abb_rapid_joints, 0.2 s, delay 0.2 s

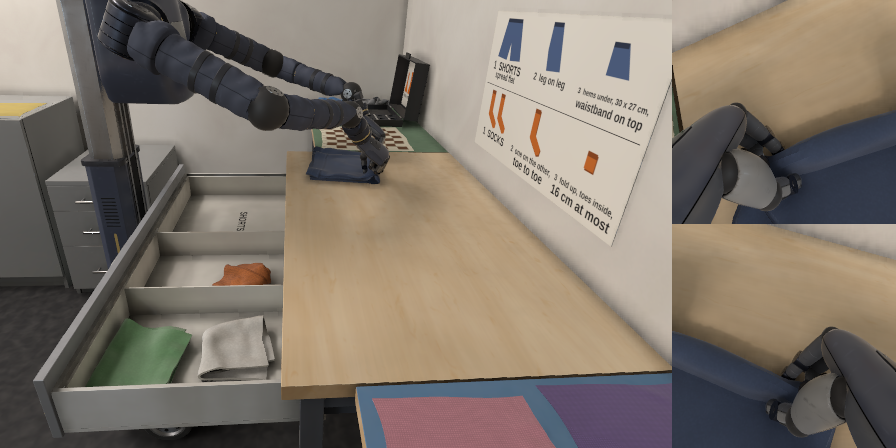R joints 63 16 -82 67 48 -51 76, 648 6 162, -10 40 -91, 97 -14 -17, 4, tips 15 32 125, 16 57 126, 6 44 67, -10 40 60, -21 40 54. L joints 63 31 -77 62 76 -45 31, 665 154 162, -20 -36 -91, -98 8 18, 2, tips 15 -33 125, 16 -58 125, 6 -44 68, -9 -40 61, -21 -39 55. Torso joints 761. Base. Camera 432 -1285 624, 8 89 -45, 100 -7 4
T_ROB_R: MoveAbsJ [63.3,15.8,-82.0,66.8,47.9,-51.1,76.4], vmax, fine, tool0;
T_ROB_R: g_MoveTo 3.9;
T_ROB_R: Set_thumb [15.5,31.6,124.5];
T_ROB_R: Set_index [16.1,57.2,125.9];
T_ROB_R: Set_middle [6.5,43.7,66.9];
T_ROB_R: Set_ring [-9.5,39.9,59.6];
T_ROB_R: Set_little [-20.9,40.0,53.9];
T_ROB_L: MoveAbsJ [62.6,31.4,-76.6,62.0,76.3,-45.2,31.1], vmax, fine, tool0;
T_ROB_L: g_MoveTo 2.3;
T_ROB_L: Set_thumb [15.5,-33.3,124.6];
T_ROB_L: Set_index [15.8,-57.6,125.1];
T_ROB_L: Set_middle [6.4,-43.8,68.5];
T_ROB_L: Set_ring [-9.5,-40.1,60.9];
T_ROB_L: Set_little [-20.9,-39.4,54.8];
Set_torso [761.3];
Set_base [0.0,0.0,0.0];

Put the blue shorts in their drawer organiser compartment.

T_ROB_R: MoveAbsJ [63.9,15.9,-81.5,67.1,49.1,-52.3,75.8], vmax, fine, tool0;
T_ROB_R: g_MoveTo 0.0;
T_ROB_R: Set_thumb [17.2,51.2,118.1];
T_ROB_R: Set_index [19.4,36.9,117.4];
T_ROB_R: Set_middle [6.5,43.7,63.9];
T_ROB_R: Set_ring [-10.0,41.3,56.9];
T_ROB_R: Set_little [-20.9,40.5,52.0];
T_ROB_L: MoveAbsJ [63.1,31.8,-76.4,62.8,76.3,-46.0,31.6], vmax, fine, tool0;
T_ROB_L: g_MoveTo 0.2;
T_ROB_L: Set_thumb [16.7,-53.6,117.7];
T_ROB_L: Set_index [18.8,-39.6,117.7];
T_ROB_L: Set_middle [6.4,-43.9,63.7];
T_ROB_L: Set_ring [-9.5,-41.1,57.5];
T_ROB_L: Set_little [-21.1,-40.6,52.2];
